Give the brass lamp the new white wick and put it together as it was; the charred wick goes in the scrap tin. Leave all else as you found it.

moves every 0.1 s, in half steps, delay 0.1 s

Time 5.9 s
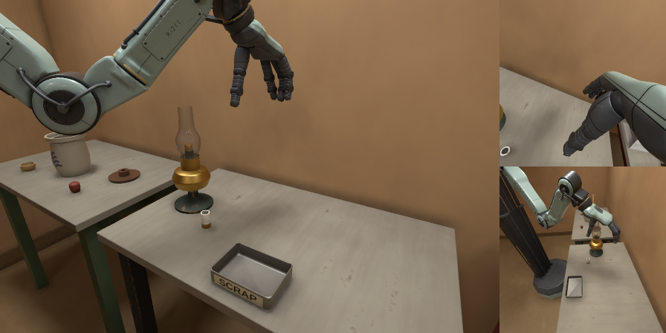C522 R505523420500600500574500567115t519487648i527625649m505626650r484626645e421519376

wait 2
Ri501500500m501500500r500488501
Ri502500500m502500500r500451492
Ri503500500m502500500r502430465
Rm502500500r503441438
Rr504473445
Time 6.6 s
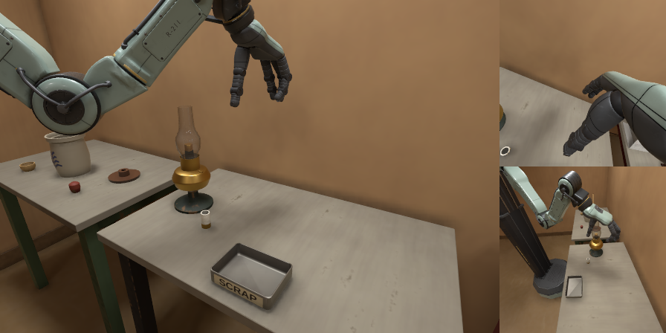C522 R505523420500600500574500567115t519487648i529625649m507626650r483575635e421519376

hold
Rr500500491
Ri500499500
R487498506t500504501i500494501m500496500
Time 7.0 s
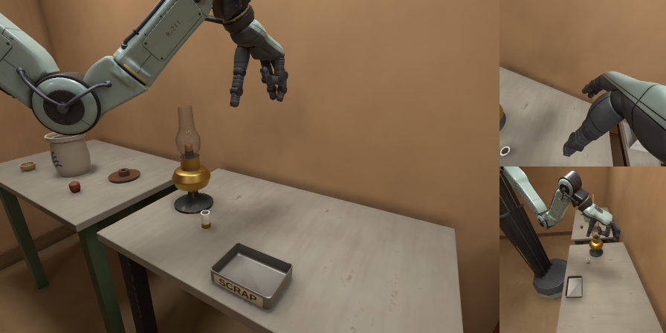C522 R505523420500600500574500567115t519487647i530625649m508626650r487548580e421519376

R467496520t500507501i500491501m500493500
R442494536t500510501i500489500m500490500
R421492549t500510500i500490500m500490500
R408490555t500510500i500490500m500489500
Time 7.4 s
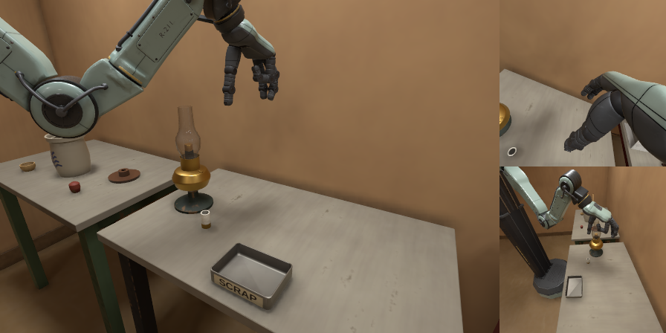C522 R498523424500600500574500567103t520494649i530615650m508619650r487548580e417521378

R404490558t500510500i500490500m500489500
R404490558t500511500i500490500m500489500
R407490557t500505500i501496500m500495500
R407490557t500504500i501497500m500495500
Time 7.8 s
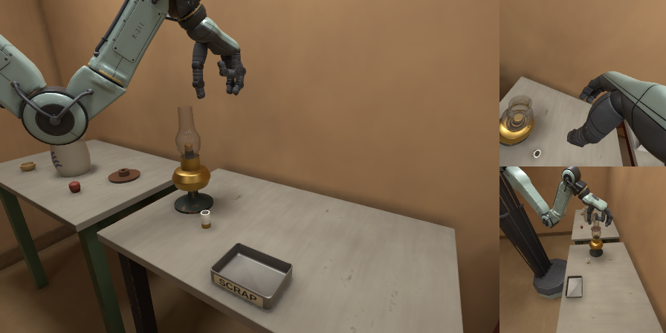C522 R477520436501600500574499567077t520507649i530602650m508605650r487548580e407526384

R408490555t500504500m500496500
R422492547t500499500i499500500m501500500
R443494534t500508500i499495500m500496500r500500499
R468496519t500501500i500499500m500499500r499500500
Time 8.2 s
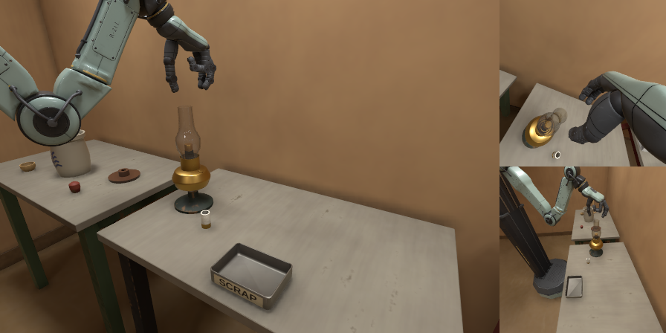C522 R458518448501600500574499567069t520512649i531599650m508600650r487548580e398529390

R489498507t500505500i500498500m500497500r500500499
Rt500499500i500502500m500501500r500500501
hold
Rm500501500
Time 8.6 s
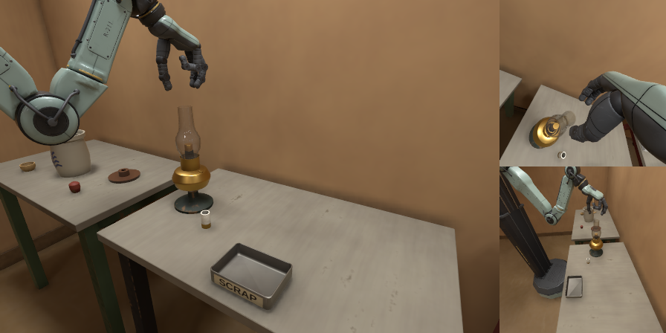C522 R453518451500600500574500567063t520515649i530597650m508598650r487548579e396529392

hold
hold
R501518503t500502500i500498500m500498500
R500540504t500501500i500499500m500499500
R498564503t500506500i500497500m500497500r500500498
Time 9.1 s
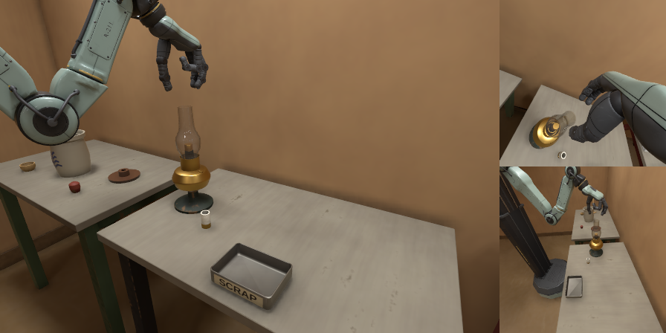C522 R453519451500600500574500567065t520514649i530598650m508599650r487548580e395529391

R499580502t500501500i500499500m500499500r500500499
R499578502t500504500i500496500m500495500
R500566500t500504500i500495500m500495500r500500501
R500548500i500495500m500495500
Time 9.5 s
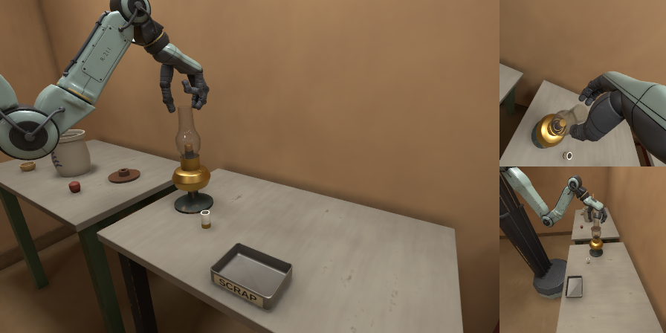C522 R453535452500600500574500567059t520518649i530596650m508596650r487548579e387535384

R500532500t499504500i500495500m500495500
R500516500t499504500i500495500m500495500
Rt500504500i500495500m500495500
Rt500504500i500495500m500495500
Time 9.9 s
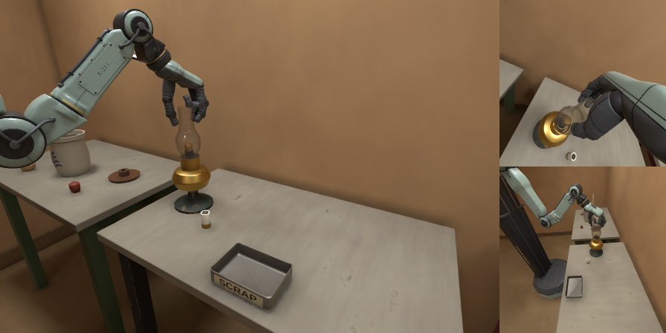C522 R453543452500600500574500567047t519523649i530589650m508589650r487548580e384537381

Rt500504500i500494500m500495500
Rt500505500i500494500m500495500
Rt500503499i500498499m500499499
Rt501510498i500497499m500496499r500500498
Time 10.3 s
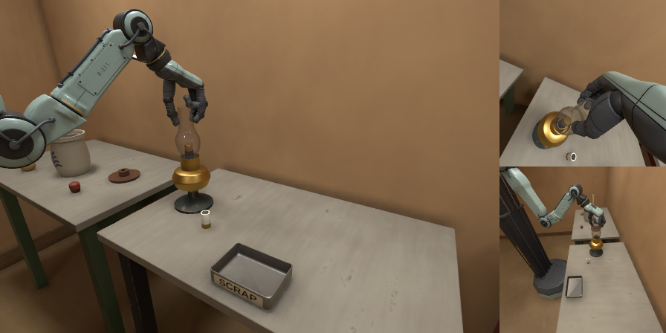C522 R453543452500600500574500567039t519525649i531583651m508584650r487548580e384537381

Rt501517496i499494498m500493497r500500496
R500500500t501519496i499492498m500492497
Ri499490498m500491497r500500496
R500496500r500500497
R500478500r500500497
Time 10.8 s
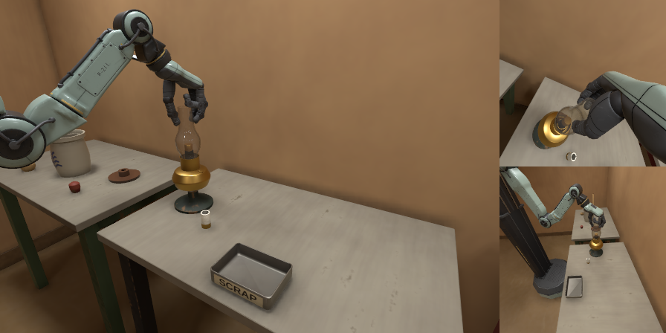C522 R453543452500600500574500567037t520528649i531583650m508583650r487548575e384537381

R500458500r500501497
R500444500
R500438500t502518496r500501497
R503438499
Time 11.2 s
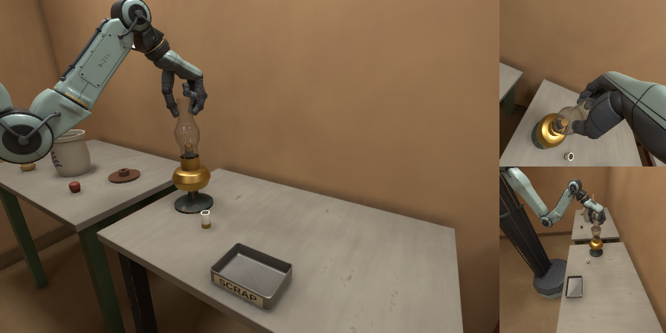C522 R453535452500600500574500567037t519527649i531583650m508583650r487549572e387535384

R511444502r500501497
R536462505
R562484508
R582514510r500502499
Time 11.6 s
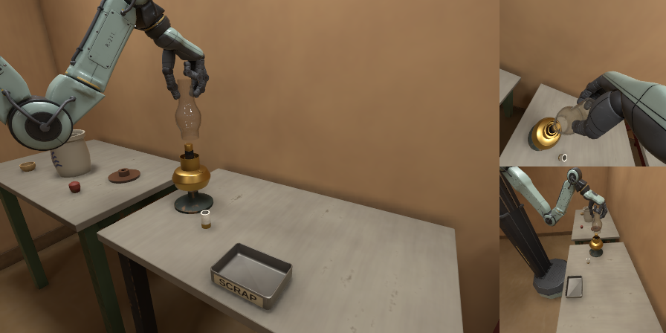C522 R457523452500600500574500567037t520527649i531583650m508583650r486550568e395530390

R591540511
R584560511
R573574510
R561584507
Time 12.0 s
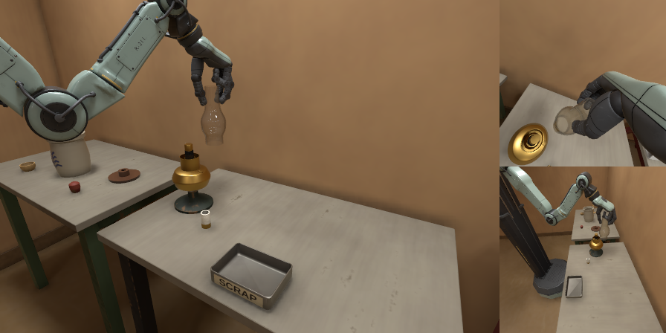C522 R475531455499600499574501568036t520527649i531583650m508583650r486552567e403526390

R550590506
R539598504
R530602504
R520606502
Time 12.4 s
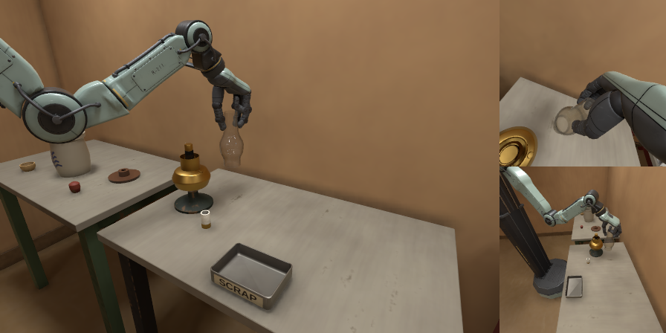C522 R487550456499600499574501568036t520527649i531583650m508583650r486552567e403527388

R512604503
R506594501
R502578501
R498554499
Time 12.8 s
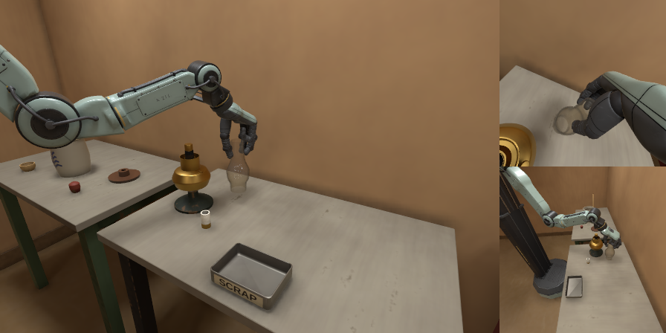C522 R491572457499600500574501568036t520527649i531583650m508583650r486552567e401529386

R497532498t501514497i499493498m499494498
R498516499t500505499i500498499m500498499
Rt500499500i500501500m500501500
hold
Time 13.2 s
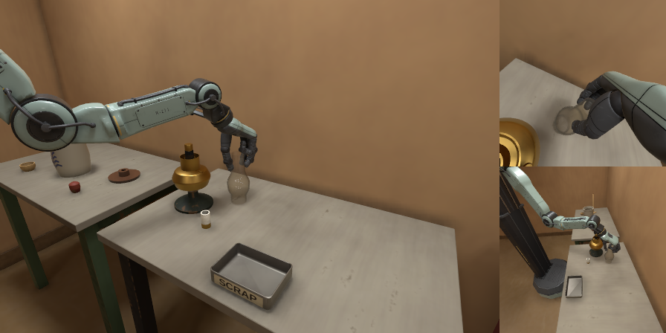C522 R490581456500600500574500567037t520527649i531583650m508584650r486552567e400529385

Rt500499500i500501500m500501500
Ri500501500m500501500
Rt500497500i500503500m500503500
Rt500494500i500506500m500505500r500498503
Rt500496500r500497507
Rr500497508
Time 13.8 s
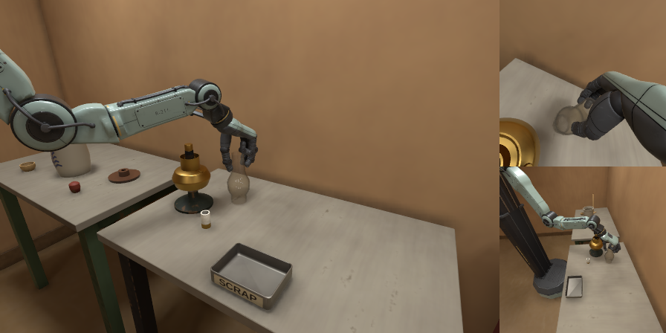C522 R490581456500600500574500567046t519523649i531588650m508588650r487552568e400530385

R500498500m500501500r500498508
R500486500t500497500i500504500m500504500
R500468500m500504500r500500503
R500444500r500500502
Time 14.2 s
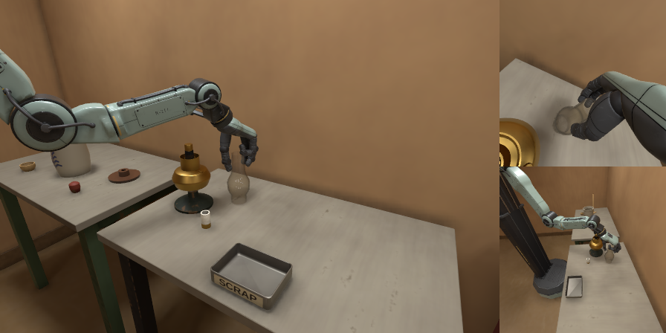C522 R490580457500600500574500567052t519520649i531592650m508591650r487548578e400530385

R497426501
R489418498
R476422498t500503500i500498500m500498500
R448434493t500506500i500495500m500495500
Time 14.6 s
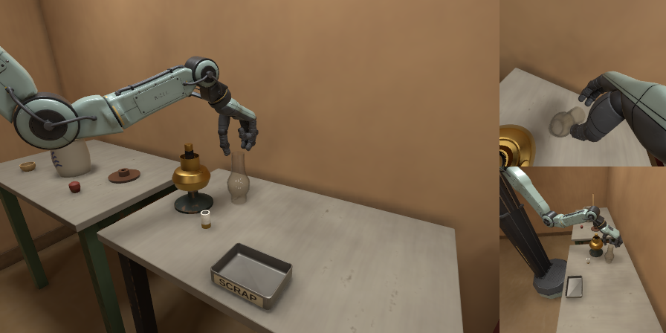C522 R489565456500600500574499567057t519518649i531594650m508594650r487548580e401529386

R423452490
R409470489t500504500i500495500m500495500
R403484488t500504500i500495500m500495500
R403498488t500499500i499500500m500499500
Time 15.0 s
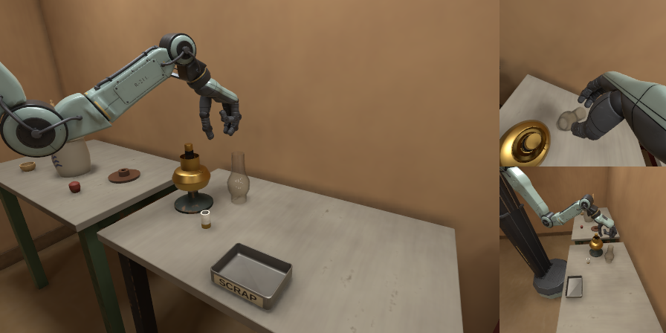C522 R475553455501600501574499567046t519524649i531589650m508589650r487548580e393533383

R412508488t500505499i499498499m500498499r500500499
R432512491t500501500i500499500m500499500r500501500
R453512494t500502500i500499500
R478506499t501507499i500496500m500496499r500500498
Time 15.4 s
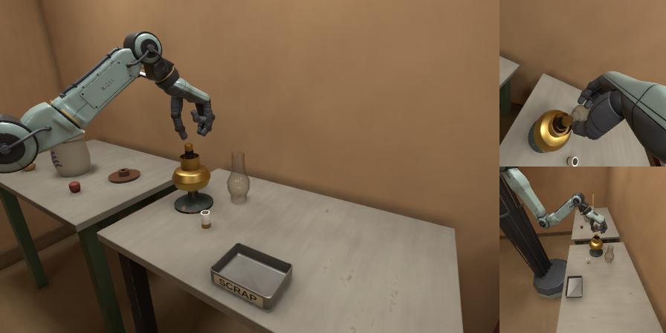C522 R456553452501600500574499567040t519527648i530586649m508586649r487548579e381538377

R496502500t500501500i500499500m500499500r500499500
Rt500503500i500499500m500499500
Rt499497501m500502501
Ri500501500
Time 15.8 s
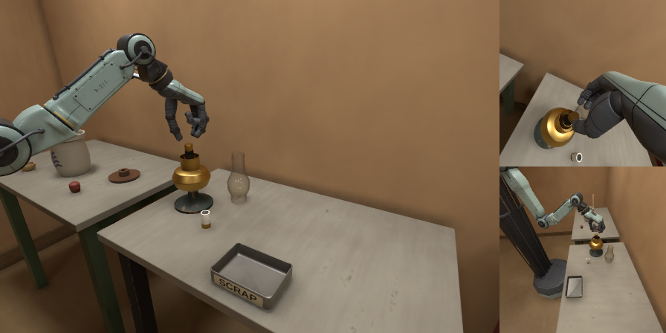C522 R453554452500600500574500567035t520530648i531584650m508584649r487548579e379539376

hold
hold
R500520500t500504500i500497500m500496500
R500538500t500506500i500496500m500495500
R498540499i500496500m500495500
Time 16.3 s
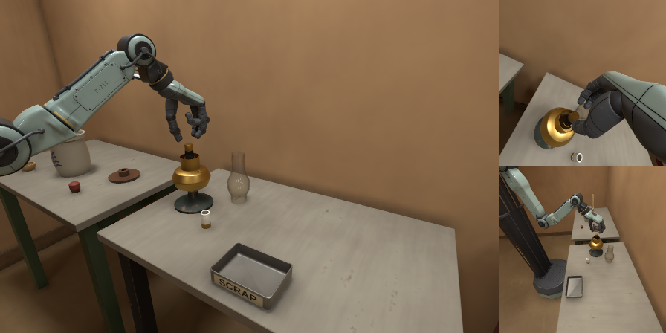C522 R453556452500600500574500567037t519529649i531585650m508585650r487548579e379539376

R498532499t500505500i500496500m500495500
R500518500t500505500i500496500m500495500
Ri500496500m500495500
Rt500505500i500496500m500495500
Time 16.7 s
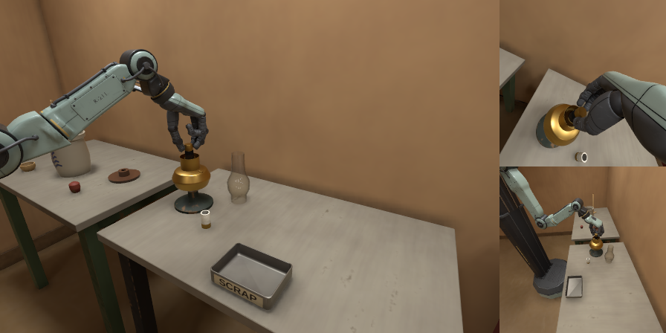C522 R453563452500600500574500567024t520536649i531579650m508578650r487548579e376540374

Rt500500499i500496500m500495500
Ri500496500m500500499
Ri500496500m500501499
Ri500498500
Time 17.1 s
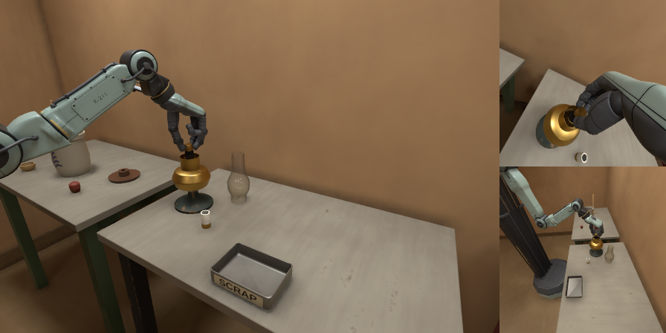C522 R453563452500600500574500567020t520536649i531575650m508574650r487548579e376540374

Rt500505499m500496499r500501500
Rt501509498i499498499m500494499r500500497
Rt501506499i499499499m500496499r500500496
R500496500t501507499i499497499m500496499
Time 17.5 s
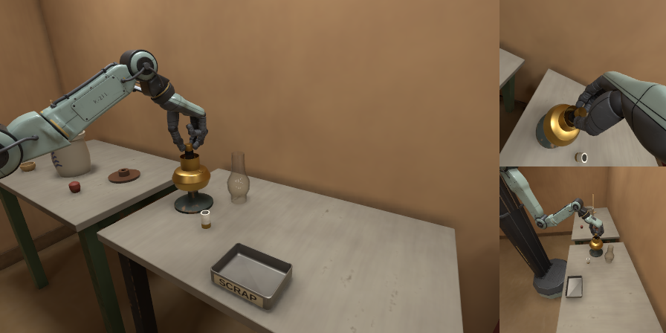C522 R453563452500600500574500567018t520537648i531574650m508574650r487548579e376540374

R500480500t501508499r500500496
R500462500t500508498i500496499m499495499
R504452498t500508498r500500497
R512454491t500508498i500495499m500495498r500501497
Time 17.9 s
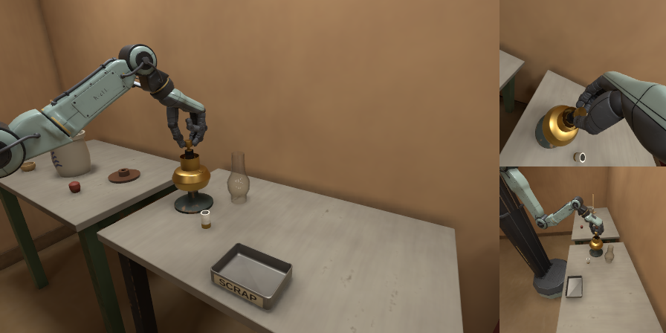C522 R453559452500600500574500567017t520537649i530574650m508574650r487548574e378539375

R531478479t500509498m500495498r500501497
R550508469r500501497
R564536461
R569554457t501511497i499495498m500494498r500501498
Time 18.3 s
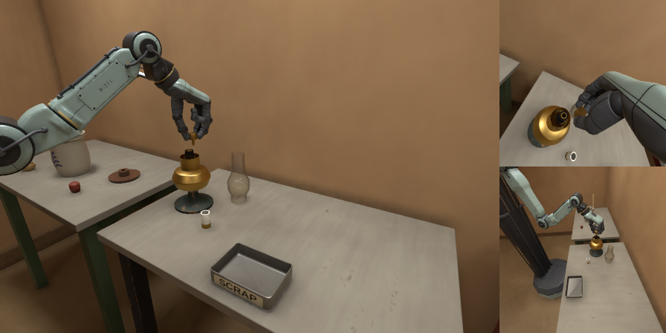C522 R460554447500600500574500568017t520537649i531573650m508573650r487549570e382538376

R567564456t501512497r500502499
R564566456t501513496i499493498m500492497r500502499
R561570459
R560574461
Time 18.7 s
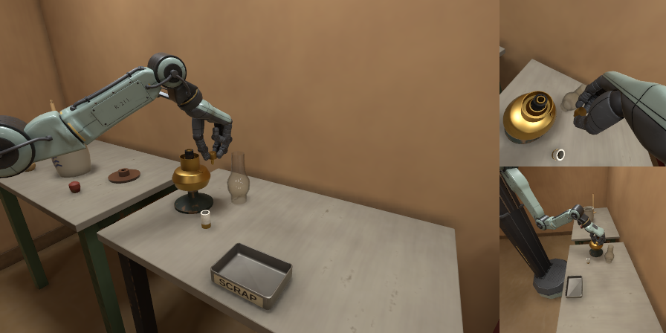C522 R475567438499600500574501568016t520538649i531573650m508573650r487551568e386538373

R559578462
R556580463500500500500
R549584468
R544586472
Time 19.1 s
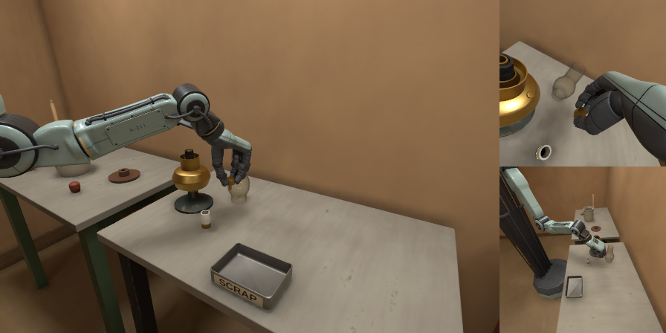C522 R487584429498600500574501568016t520538648i531573650m508572650r487552568e391536371

R530582480
R515568490
R504548498
R499530502t500510498i499495499m499495498
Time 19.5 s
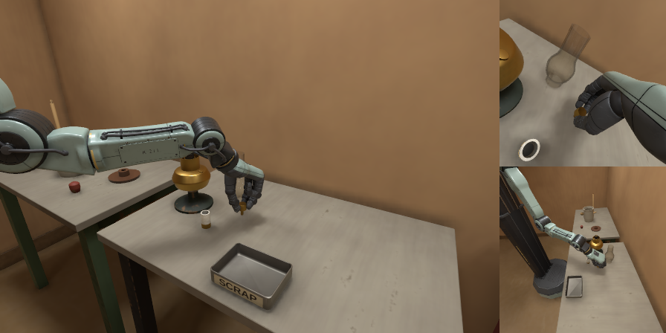C522 R494601425498600500574501568016t520538648i531573650m508572650r487552568e396534371

R499514502t500503499i500498499m500498499
Rt500499500i500501500m500501500
hold
R500502500i500501500m500501500
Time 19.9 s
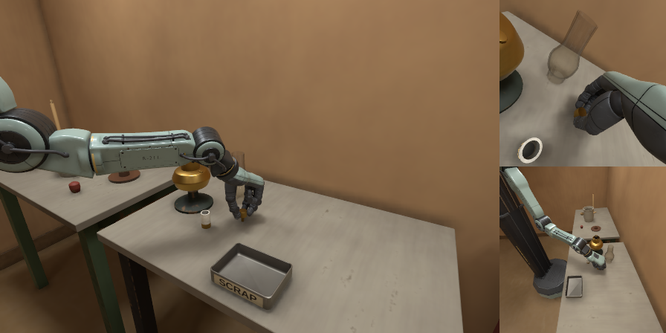C522 R494605425499600500574501568018t520536649i532573650m508573650r487552568e397534371

Rt500499500i500501500m500501500
Rt500497500i500503500m500503500
Rt500493500i500508500m500509500r500499503
Ri499507500m500507500r500498507
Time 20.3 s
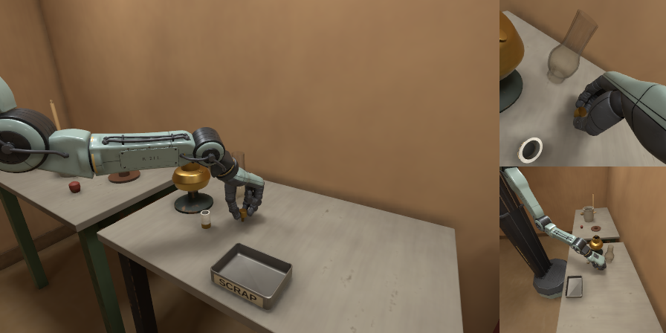C522 R495606425499600500574501568021t520535649i532575650m508575650r487552568e397534371

Rt500498500i499504500r500497508
Rr500498507
R500496500t500499500i500501500m500501500r500499505
R500484500t500497500i500503500m500503500
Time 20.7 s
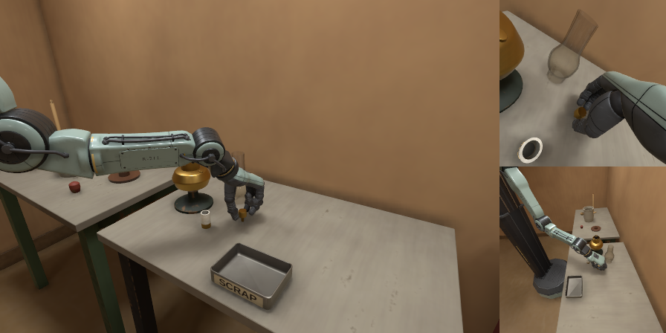C522 R495606425499600500574501568033t520530649i531582650m508582650r487548576e397534371

R497468501
R496442502r500500501
R492422507i500501500
R478410515t500499500i500502500m500502500
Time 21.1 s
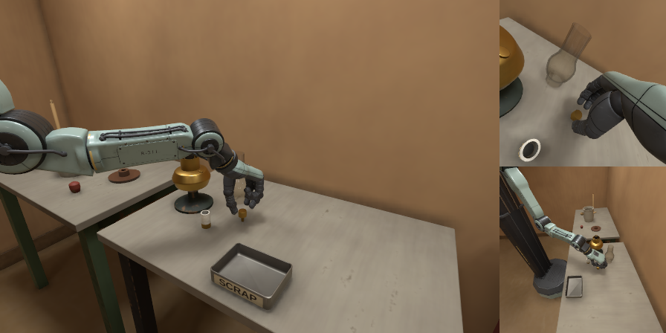C522 R494598425499600500574500568038t519527649i531585650m508585650r487548579e395535371

R464410523i500501500
R451416532t500499500
R440426539
R434434543
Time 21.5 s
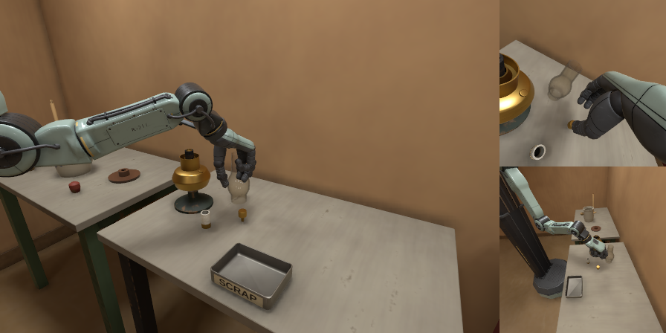C522 R487579430500600500574500568040t519527649i531586650m508586650r487548580e391537371

R427442546500500500500
R424448551
R422454552
R422462552
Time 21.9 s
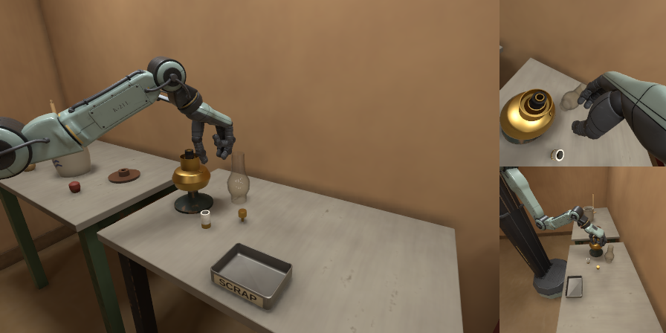C522 R471565440501600500574499567041t519526649i531586650m508587650r487548580e384538373

R425472549
R441486538
R460498525
R481500512
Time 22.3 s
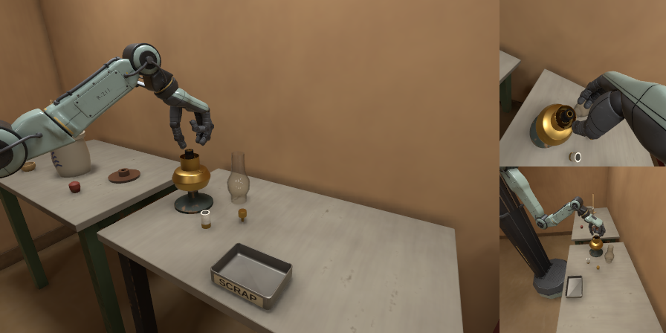C522 R456559450501600500574500567041t519526649i531586650m508587650r487548580e378539375

R495500504
hold
hold
hold
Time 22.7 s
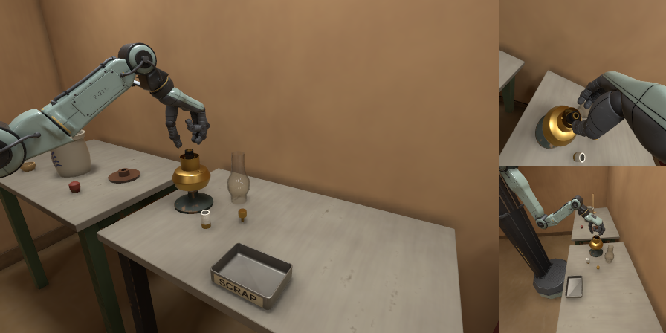C522 R453559452500600500574500567041t519526649i531586650m508587650r487548580e377539375

R500518500t500502500i500498500m500497500
R502536501t500505500i500495500m500494500
R502538501i500495500
R501530498t500504500i500495500m500494500
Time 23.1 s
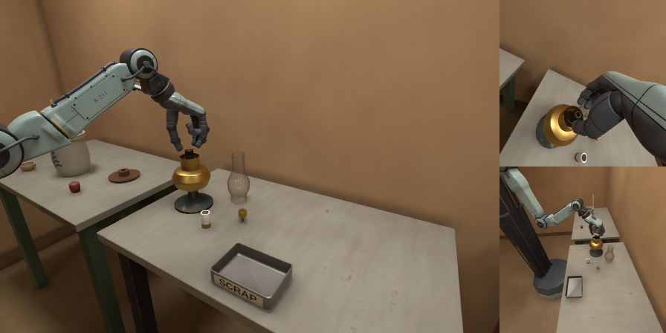C522 R453563452500600500574500568036t519528649i531584650m508584650r487548580e377540374

R499516497t500504500i500495500m500494500
Rt500504500i500495500m500494500
Rt500504500i500495500m500494500
Rt500504500i500495500m500494500
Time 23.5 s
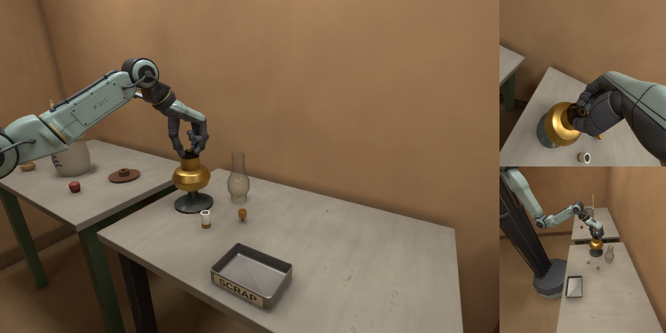C522 R453567452500600500574500568024t520534649i531577650m508576650r487548580e375540373

Rt500504500i500495500m500494499
Rt500499500i500497500m500499499
Rt500505498i499498499m500497498r500500499
Rt501511497i499496498m499494497r500500497
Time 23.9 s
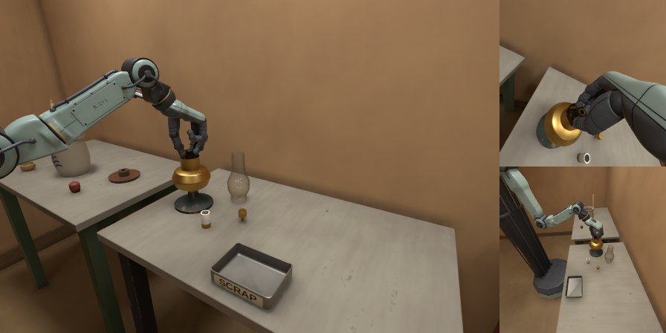C522 R453567452500600500574500568019t520535649i531573651m509573651r487548580e375540373

Rt501513497i499495498r500500496
Rt501509498i499496499r500500496
R500496500m500495498r500500496
R500478500r500500497
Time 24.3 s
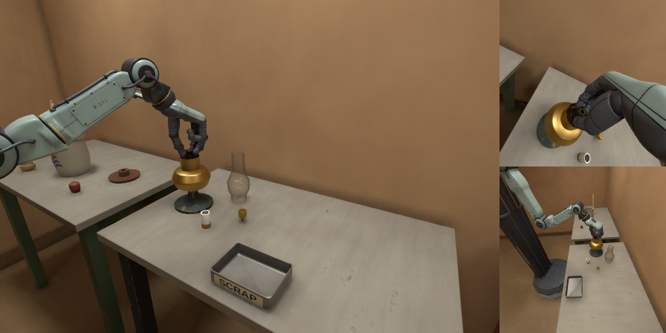C522 R453567452500600500574500568018t520536648i531573650m508572650r487548576e375540373

R500458500t500508498r500501497
R500442500r500501497
R501436498
R505440491r500501497
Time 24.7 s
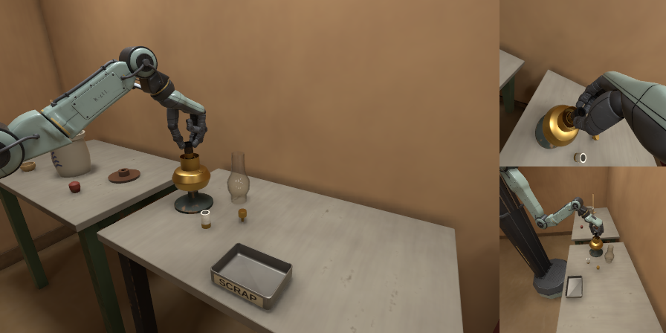C522 R453559452500600500574500568018t520536648i530574650m508572650r487549572e377539375

R513452477
R529470450t500511497i500495498m500494498r500501498
R544488424r500502498
R549504411i499494498
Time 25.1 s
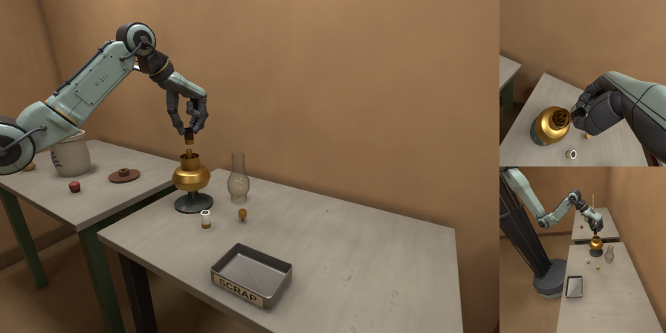C522 R457549446500600500574500568018t520536648i530573650m508572650r487550569e382538376

R552514405t500512497m499493497
R553520408
R552526410t501512497
R550530409
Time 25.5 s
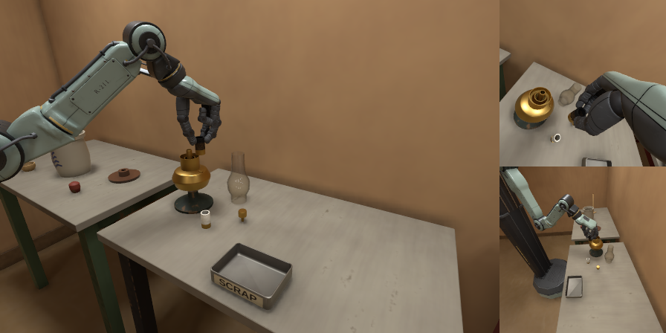C522 R468551426500600501574500568017t519536648i530573650m508572650r487552567e384539369

R550532409
R550536409
R551538412
R549542415
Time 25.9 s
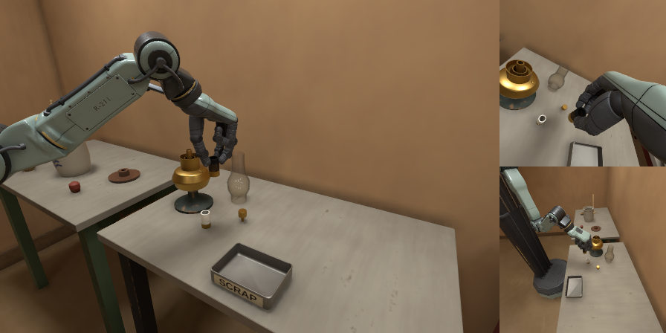C522 R479558405500600501574500568017t519536648i530573650m508572650r487552567e386539363

R547544414
R546548416
R546554420
R542562423
